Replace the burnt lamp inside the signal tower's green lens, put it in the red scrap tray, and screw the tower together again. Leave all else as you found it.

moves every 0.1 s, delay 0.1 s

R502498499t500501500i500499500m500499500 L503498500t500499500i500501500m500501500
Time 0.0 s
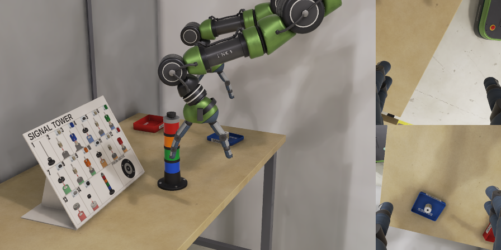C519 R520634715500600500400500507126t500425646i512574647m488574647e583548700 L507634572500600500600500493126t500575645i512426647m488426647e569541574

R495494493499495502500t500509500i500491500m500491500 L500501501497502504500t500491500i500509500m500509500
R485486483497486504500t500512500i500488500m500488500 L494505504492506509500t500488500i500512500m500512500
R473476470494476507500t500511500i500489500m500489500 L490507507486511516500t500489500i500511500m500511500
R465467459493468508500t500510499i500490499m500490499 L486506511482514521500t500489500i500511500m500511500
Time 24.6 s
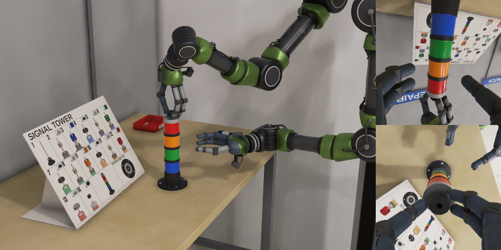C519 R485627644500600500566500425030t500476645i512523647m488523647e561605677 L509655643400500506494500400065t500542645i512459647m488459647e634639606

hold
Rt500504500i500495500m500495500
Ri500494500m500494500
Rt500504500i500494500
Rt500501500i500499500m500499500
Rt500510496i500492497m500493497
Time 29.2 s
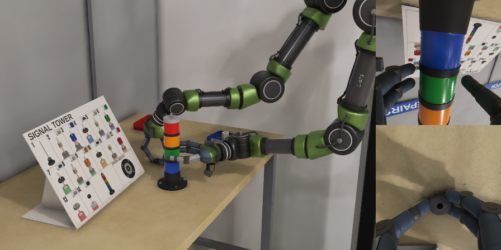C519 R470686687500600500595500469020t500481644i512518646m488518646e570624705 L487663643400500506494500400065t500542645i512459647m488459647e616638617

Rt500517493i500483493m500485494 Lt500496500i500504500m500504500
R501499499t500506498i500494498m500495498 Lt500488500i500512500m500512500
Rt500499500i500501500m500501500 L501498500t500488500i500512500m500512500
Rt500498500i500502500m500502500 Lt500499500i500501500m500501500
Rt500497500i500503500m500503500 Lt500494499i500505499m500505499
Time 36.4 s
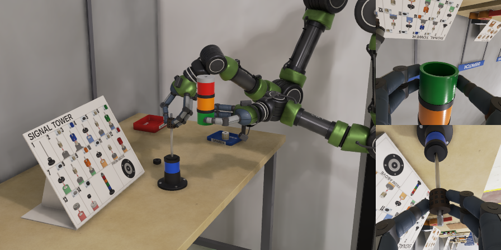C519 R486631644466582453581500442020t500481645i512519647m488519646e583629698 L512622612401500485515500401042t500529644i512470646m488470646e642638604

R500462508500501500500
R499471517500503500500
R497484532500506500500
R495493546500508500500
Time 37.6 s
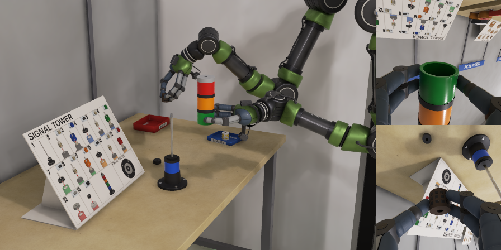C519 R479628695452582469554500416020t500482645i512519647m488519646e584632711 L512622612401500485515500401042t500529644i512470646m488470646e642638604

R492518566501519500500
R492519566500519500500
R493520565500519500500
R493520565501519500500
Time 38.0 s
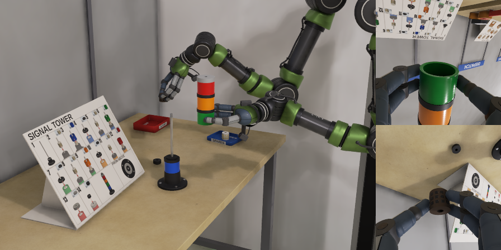C519 R476634714447582478537499407020t500482645i512519647m488519646e586633717 L512622612401500485515500401042t500529644i512470646m488470646e642638604

R493520565501519500500
R493520565501519500500
R493521564500519501500
R493522564501519501500
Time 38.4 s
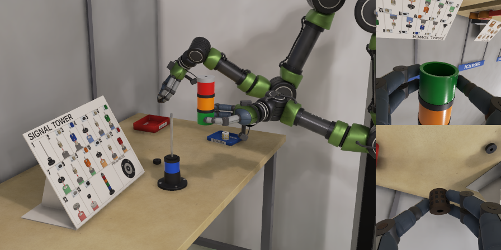C519 R473642739443582492514500401020t500482645i512519647m488519646e585633721 L512622612401500485515500401042t500529644i512470646m488470646e642638604

R493523564501518500500
R493524563501518500500
R492525563500517500500
R492526562500516500500
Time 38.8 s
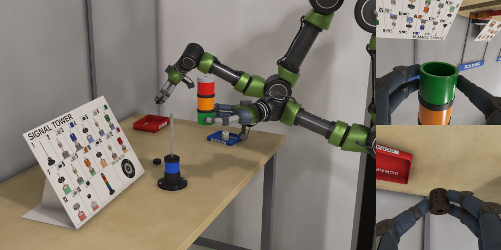C519 R470649758443582502496500400020t500482645i512519647m488519646e582631726 L512622612401500485515500401042t500529644i512470646m488470646e642638604

R493527562500515500500
R493528560501514500500
R495530553501512500500
R495529544501510500500
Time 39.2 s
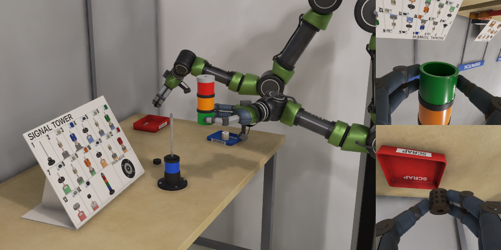C519 R467659779444582512479500402020t500482645i512519647m488519646e577628732 L512622612401500485515500401042t500529644i512470646m488470646e642638604

R497525531500507501500t500507498m500493498
R499520519500505501500
R500512508
R501505502501502500500
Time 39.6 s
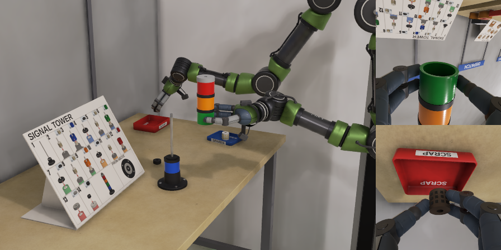C519 R466667787445582515473500404020t500481645i512518647m488518646e574626735 L512622612401500485515500401042t500529644i512470646m488470646e642638604

R501501500
hold
hold
hold
R494503502
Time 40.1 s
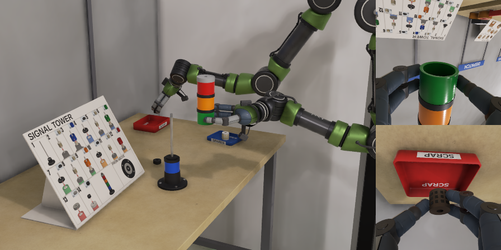C519 R466668787445582516472500404020t500481645i512518647m488518646e574626735 L512622612401500485515500401042t500529644i512470646m488470646e642638604

R488508505
R484519507
R484528508
R489532505
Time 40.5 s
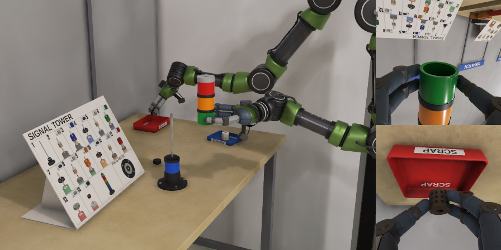C519 R461673789445582516472500404020t500481645i512518647m488518646e569623736 L512622612401500485515500401042t500529644i512470646m488470646e642638604

R495530503
R499523500
R501516499
R501508499
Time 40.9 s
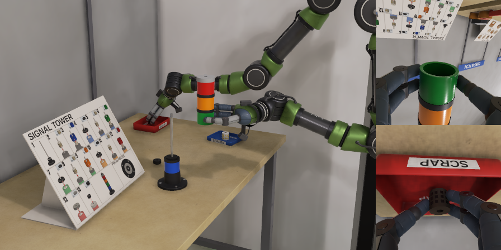C519 R460682790445582516472500404020t500481645i512518647m488518646e566620737 L512622612401500485515500401042t500529644i512470646m488470646e642638604

hold
hold
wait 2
Rt500504499i500497499m500496499
Rt500501500i500499500m500499500
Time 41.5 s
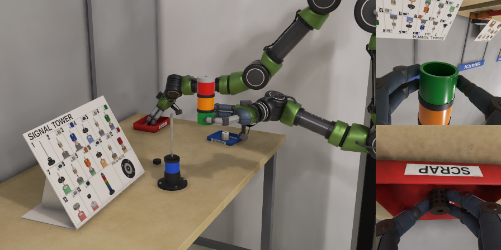C519 R459684790445582516472500404020t500481645i512518647m488518646e566620737 L512622612401500485515500401042t500529644i512470646m488470646e642638604

Rt500498500i500502500m500502500
Rt500497500i500503500m500503500
Rt500496500i500504500m500504500
Rt500494500i500506500m500506500
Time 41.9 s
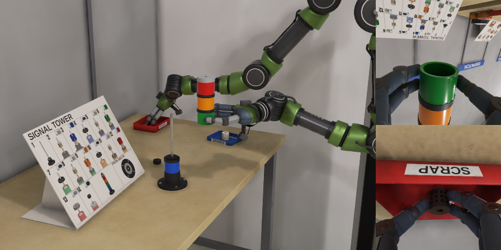C519 R459684790445582516472500404026t500478645i512521647m488521647e566620737 L512622612401500485515500401042t500529644i512470646m488470646e642638604

hold
Rt500496500
hold
hold
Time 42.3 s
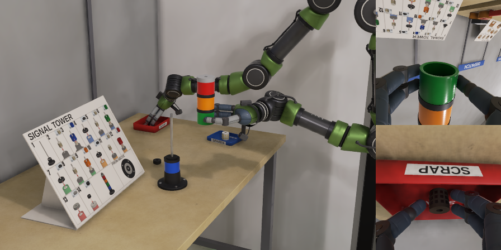C519 R459684790445582516472500404036t500473646i512526647m488526647e566620737 L512622612401500485515500401042t500529644i512470646m488470646e642638604

R501493500
R501483500
R503473499
R505465497
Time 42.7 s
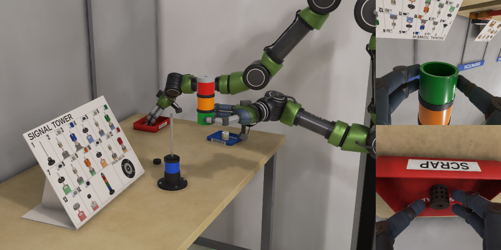C519 R460679790445582516472500404037t500472646i512526647m488526647e567621737 L512622612401500485515500401042t500529644i512470646m488470646e642638604

R514464492500499500500
R526466485
R539471478
R550477472500498500500
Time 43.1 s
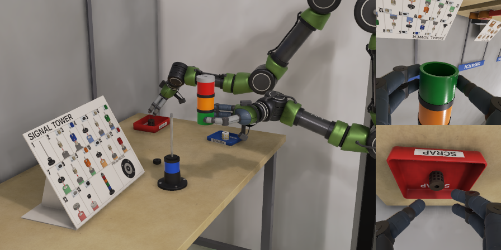C519 R466668786445582516473500404037t500472646i512526647m488526647e575627734 L512622612401500485515500401042t500529644i512470646m488470646e642638604

R557482468
R560486466500497500500
R561489465
R561492465499498500500
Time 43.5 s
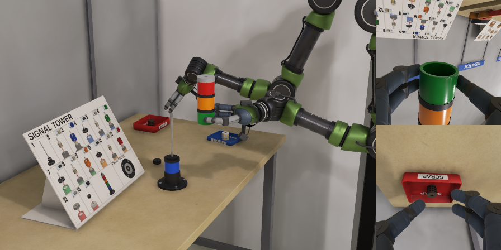C519 R486663776444582515475501403037t500472646i512526647m488526647e594635727 L512622612401500485515500401042t500529644i512470646m488470646e642638604

R561495465499498500500
R562497465499497500500
R562499466500497500500
R562500466
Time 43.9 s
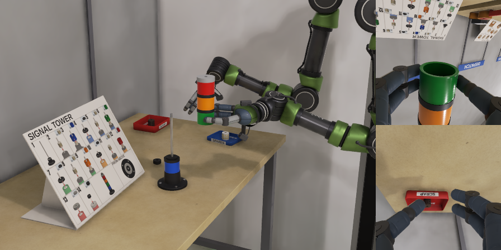C519 R506662764444582513478500402037t500472646i512526647m488526647e615639721 L512622612401500485515500401042t500529644i512470646m488470646e642638604

R562503466500498500500
R561506466500498500500
R557511468
R550515472500498500500
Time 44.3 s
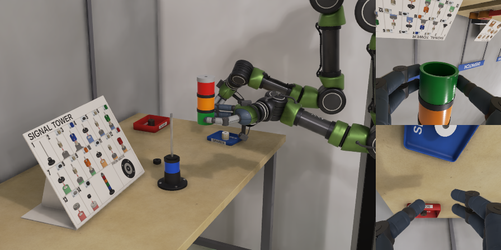C519 R528664752443582512480500402037t500472646i512526647m488526647e637638717 L512622612401500485515500401042t500529644i512470646m488470646e642638604

R539519478
R525520486
R514516493
hold
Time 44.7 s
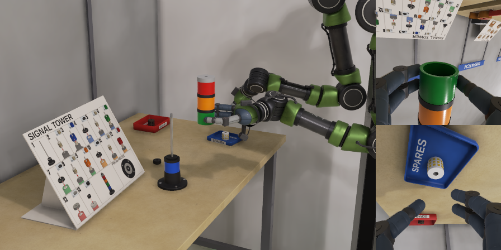C519 R536670747443582511481500402037t500472646i512526647m488526647e650634718 L512622612401500485515500401042t500529644i512470646m488470646e642638604

hold
hold
hold
R501510501t500498500i500503500m500502500
R502520503499500499500
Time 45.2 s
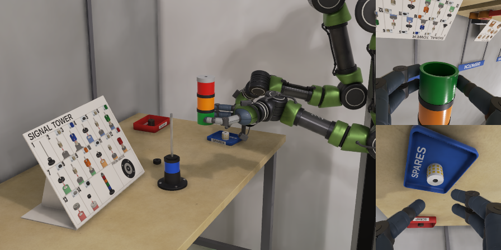C519 R537671747443582511481500402038t500472646i512526647m488526647e651634718 L512622612401500485515500401042t500529644i512470646m488470646e642638604

R502528503i500502500m500502500
R502529502
R501526500
R501520500
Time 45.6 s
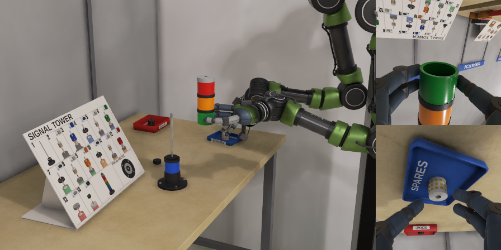C519 R537681748444582510481499402041t500471646i512528647m488528647e651634717 L512622612401500485515500401042t500529644i512470646m488470646e642638604

R501512500
hold
hold
hold
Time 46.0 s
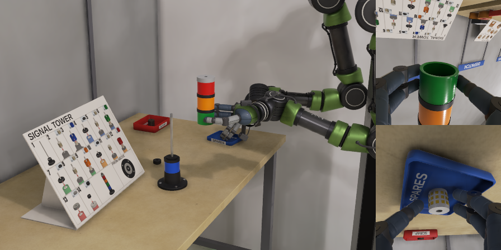C519 R537684748444582510481499402041t500471646i512528647m488528647e651634717 L512622612401500485515500401042t500529644i512470646m488470646e642638604

hold
hold
R501500500
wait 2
Rt500509500i500491500m500491500
R501500501t500502500i500498500m500499500
Rt500505499i500495499m500496499
Rt500508497i500492498m500493498 Lt500477494
Rt500510497i500491498m500492498
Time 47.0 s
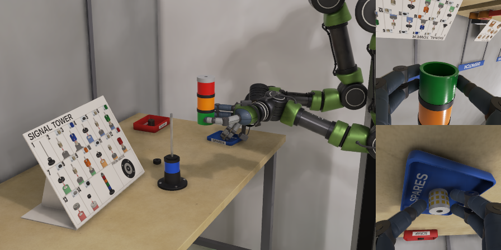C519 R537684748444582510481499402029t500477645i512523646m488523646e651634717 L512622612401500485515500401043t500530644i512470646m488470646e642638604

hold
Rt500503500
Rt500503500m500496500
R501495500 Lt500475493m500521494
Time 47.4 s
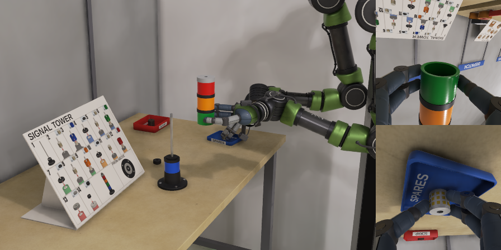C519 R537684748444582510481499402021t500481644i512519645m488520646e651634717 L512622612401500485515500401043t500531645i512471646m488471646e642638604

R501487500t500504499m500495499
R499477497500499500500t500505499i500497500
R496468492500497500500m500494499
R491462482500493500500
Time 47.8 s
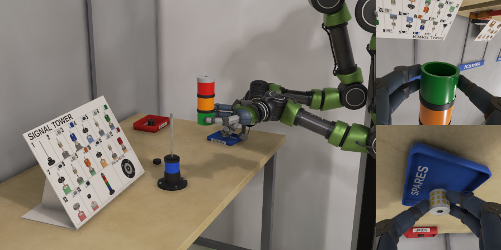C519 R537678747444582510482500402020t500481644i512518646m488520646e651634717 L512622612401500485515500401043t500531645i512471646m488471646e642638604

R486458470500490500500t500506498i500496499m500494498
R481457460500488500500m500493498
R477458454500486501500t500507498i500496499
R475460450500484501500
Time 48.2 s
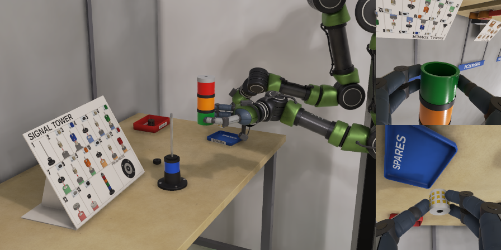C519 R531664735443582503495500400020t500482644i512518646m488519646e646636721 L512622612401500485515500401043t500531645i512471646m488471646e642638604

R474461449500483500500i500496499
R474462448500482500500
R474463447499481500500
R474465447499480500500
